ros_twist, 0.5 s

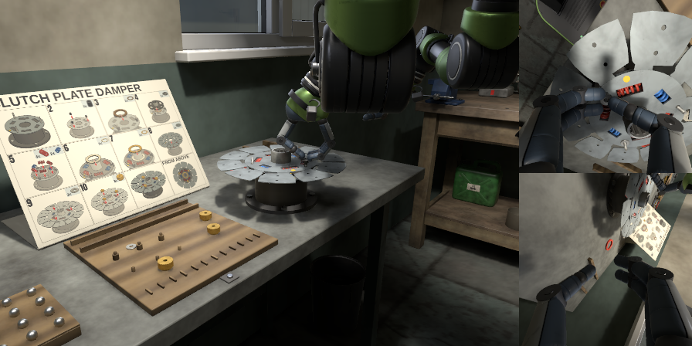R 430 -447 158, 50 70 -52, -2 61 79, 26, tips 0 -23 146, 12 21 147, -12 21 147. L 391 -114 100, 0 0 -100, 81 58 0, 4, tips 0 12 129, 12 -9 131, -12 -10 131. Base. Camera -85 558 347, 64 -70 -32, -74 -67 -1

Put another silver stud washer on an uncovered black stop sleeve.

right_twist: {linear: {x: 0.000, y: 0.000, z: 0.000}, angular: {x: 0.00, y: 0.00, z: 0.00}}
right_gripper: {position: 0.026}
right_thumb: {thumb_x: 0.000, thumb_y: 0.000, thumb_z: 0.000}
right_index: {index_x: 0.000, index_y: 0.000, index_z: 0.000}
right_middle: {middle_x: 0.000, middle_y: 0.000, middle_z: 0.000}
left_twist: {linear: {x: 0.001, y: 0.001, z: -0.020}, angular: {x: 0.00, y: 0.00, z: 0.00}}
left_gripper: {position: 0.000}
left_thumb: {thumb_x: 0.000, thumb_y: 0.000, thumb_z: 0.000}
left_index: {index_x: 0.000, index_y: 0.000, index_z: 0.000}
left_middle: {middle_x: 0.000, middle_y: -0.002, middle_z: 0.002}
cmd_vel: {linear: {x: 0.000, y: 0.000}, angular: {z: 0.000}}
